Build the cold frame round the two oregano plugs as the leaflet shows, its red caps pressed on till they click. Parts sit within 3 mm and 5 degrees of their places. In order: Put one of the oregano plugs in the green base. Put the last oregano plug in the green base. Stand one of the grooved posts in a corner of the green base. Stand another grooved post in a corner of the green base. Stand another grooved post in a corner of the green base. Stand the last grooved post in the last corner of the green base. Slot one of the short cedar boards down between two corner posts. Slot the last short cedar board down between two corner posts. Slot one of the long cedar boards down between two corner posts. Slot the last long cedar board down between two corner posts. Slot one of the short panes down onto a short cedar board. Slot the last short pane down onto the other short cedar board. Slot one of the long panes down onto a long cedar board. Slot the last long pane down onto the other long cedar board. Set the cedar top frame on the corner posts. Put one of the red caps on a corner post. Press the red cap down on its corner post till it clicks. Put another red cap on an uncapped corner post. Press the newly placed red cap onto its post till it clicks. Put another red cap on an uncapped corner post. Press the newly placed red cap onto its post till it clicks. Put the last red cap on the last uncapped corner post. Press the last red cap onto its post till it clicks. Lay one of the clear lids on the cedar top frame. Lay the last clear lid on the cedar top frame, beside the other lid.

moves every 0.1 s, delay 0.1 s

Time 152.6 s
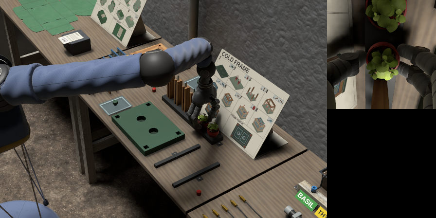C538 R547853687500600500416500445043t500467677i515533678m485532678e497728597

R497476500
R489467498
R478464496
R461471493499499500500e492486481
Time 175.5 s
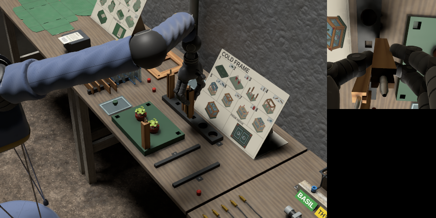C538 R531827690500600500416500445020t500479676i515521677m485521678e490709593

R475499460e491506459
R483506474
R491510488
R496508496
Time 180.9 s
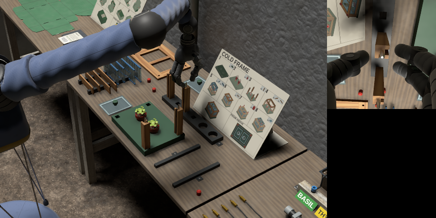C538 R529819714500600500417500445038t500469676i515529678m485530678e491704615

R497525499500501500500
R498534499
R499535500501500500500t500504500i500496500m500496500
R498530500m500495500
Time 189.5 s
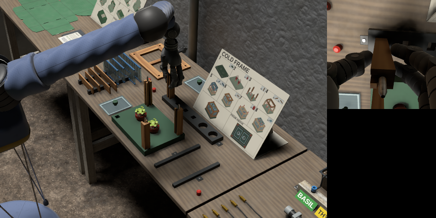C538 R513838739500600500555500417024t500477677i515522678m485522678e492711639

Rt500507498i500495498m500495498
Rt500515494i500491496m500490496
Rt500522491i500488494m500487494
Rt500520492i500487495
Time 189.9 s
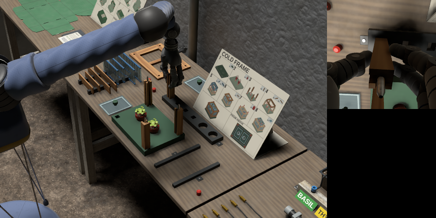C538 R513839739500600500555500417021t500478676i515521678m485520678e492711639

R498496501m500486495
R498487501i500486496
R498477500500501500500m500485495
R498468499500508500500
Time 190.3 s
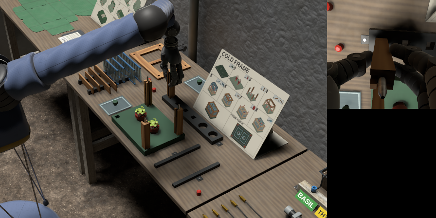C538 R513835739500600500555500416020t500479676i515521678m485521678e492710639

R498462499500515500500
R495456498500522500500
R492453496500528500500e494483491
R489454494499530500500e492480491
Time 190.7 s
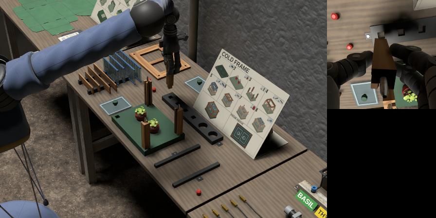C538 R511818738500600500531500405020t500479676i515521678m485521678e490704635

R485457492499531500500e487473492
R481462490500531500500e487474489
R478466487500531500500e485472487
R476472485499531500500e489479485
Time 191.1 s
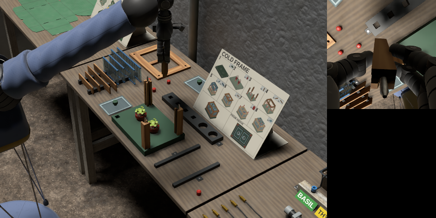C538 R505801734501600501484501401020t500479676i515521678m485521678e484692629

R474475484499531500500e490482483
R473481483500531501500e490484482
R471485482500531501500e493490480
R470489482500531500500e499499480
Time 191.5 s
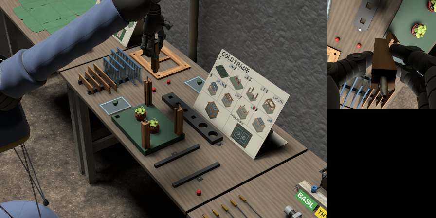C538 R494792726501600500441501420020t500479676i515521678m485521678e479683620

R469492482500531500500e496495481
R469495481500531501500e492490482
R468497481500531501500e496496481
R468501480500532501500e501504481
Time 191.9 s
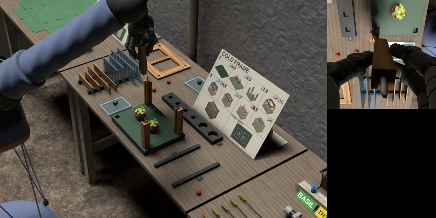C538 R480789718501600501410501456020t500479676i515521678m485521678e476679611

R470504481500531501500
R470508481500531501500
R470513482499531501500
R472519483499531501500e508514490
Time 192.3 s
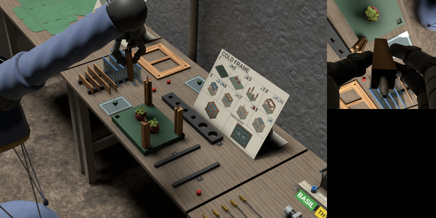C538 R467792709501600501400501502020t500479676i515521678m485521678e477681603

R474525485500531501500e509515492
R477531487500531501500e512519495
R481536489500531501500e514523499
R485540492500531500500t500518493i500485494e516526503
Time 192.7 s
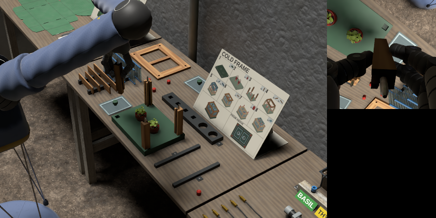C538 R457805703501600500412500548020t500479676i515521678m485521678e480687600

R489542494500529500500e516526506
R493540496500525500500e516526505
R495534498500519500500e514524505
R497525499501512500500e510520502
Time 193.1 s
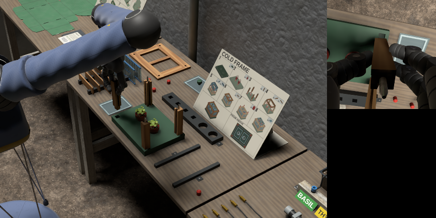C538 R454823700501600500438500579020t500479676i515520678m485520678e487697604

R498516500501506500500e506513500
R498507500
hold
R499498500500500500500
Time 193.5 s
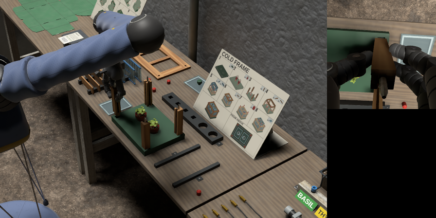C538 R453830700500600501445499584020t500479676i515520678m485520678e489702606

R499498500
R499499501
R500502501501500501500
R500506501502499502500
R500509500
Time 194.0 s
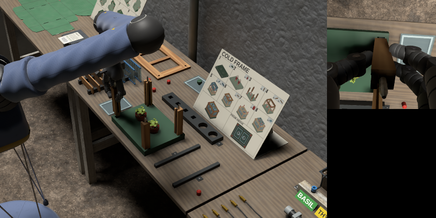C538 R454830700500600501445499584020t500479676i515520678m485520678e490703605

R499510500
R498511500
R498511500
R499507500
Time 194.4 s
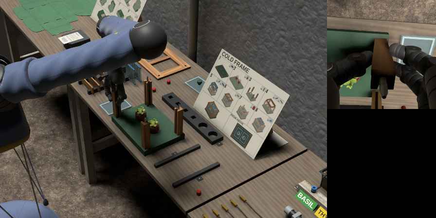C538 R454835700498600503444497583020t500479676i515520678m485520678e492707605

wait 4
Rt500514495i500489496m500489496
Rt500505499i500496499m500496499
Rt500499500i500501500m500501500
Rt500498500i500502500m500502500
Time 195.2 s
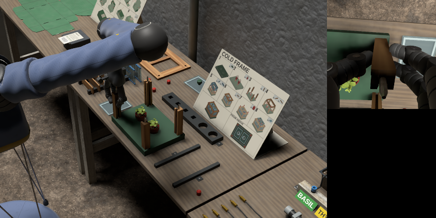C538 R454837700498600503444497583021t500478676i515521678m485521678e492709606

Rt500497500i500503500m500503500
R498497500t500496500i500504500m500504500
R498486500t500493500i500506500m500507500
R499473501e492484491
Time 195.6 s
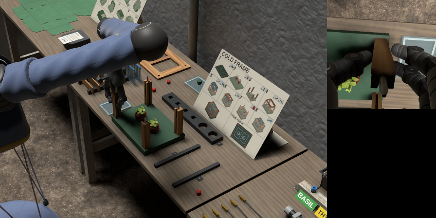C538 R454836700498600503444497583029t500474676i515525678m485525678e492709605

R499460501e488477487
R498452501t500499500i500502500m500501500e486475484
R498446501500496499500e484473484
R496446505500490498500t500504500i500496500m500495500e483471489
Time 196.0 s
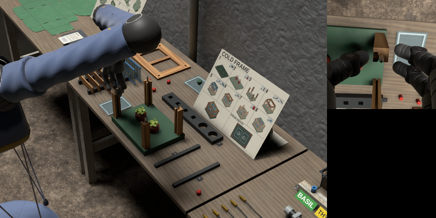C538 R454818700499600503444497583038t500469676i515529678m485529678e487699601

R486463520501483496500t500511500i500489500m500489500e488475512
R476485535501477495500t500504499i500496499m500496499e494481538
R470507544501473494500t500502500i500498500m500497500e498489557
R467521547501471493500t500501500i500499500m500499500e500497566
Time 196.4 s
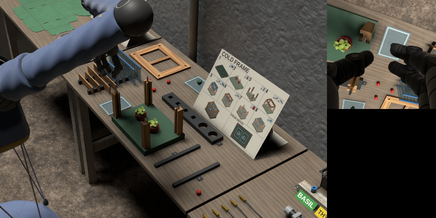C538 R447806711504600505423500563024t500476676i515523678m485522678e481687607

R466527547501469493500t500509498i500493499m500493499e498502571
R466527546500468493500t500502500i500498500m500497500e494503572
R467526545500468492500t500501500i500499500e489505573
R466526546500468491500t500506498i500495498m500494498e485507573
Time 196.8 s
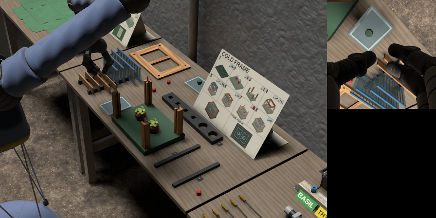C538 R433817731512599508403510522017t500480675i515519677m485519678e479685639

R467526547500469491500t500501501i500498501m500499500e481509572
R467526546499471491500t500504499i500497499m500496499e478511570
R468526545498473492500t500498501i500502501m500501501e474513568
R468527545498474492500t500498501i500501501m500502501e471515565
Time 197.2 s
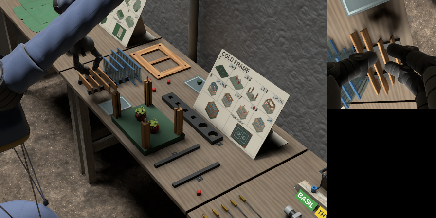C538 R419829751520597513405523477012t500482675i515517677m485516677e469688673

R472527540498479493500i500501501m500502501e474517556
R478525531499485495500t500499501e479518543
R487522518500490497500e488516528
R494518506500495498500
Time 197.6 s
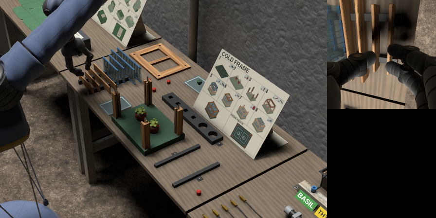C538 R409841767525596515418529450015t500480676i515518678m485518678e456694698

R499510501501498499500
R500503500
hold
hold
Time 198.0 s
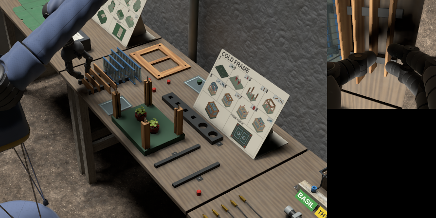C538 R409845768525595517420530448015t500481677i515518678m485518678e455697702

hold
hold
R499500500
hold
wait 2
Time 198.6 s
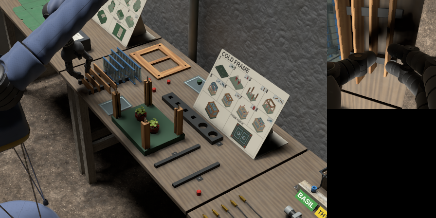C538 R409845768525595517420530448015t500481677i515518678m485518678e455697702

R497511498499500501500
R496522497t500504500i500496500m500496500
R497524498499499500500t500505500i500495500m500495500
R499519500t500505500i500495500
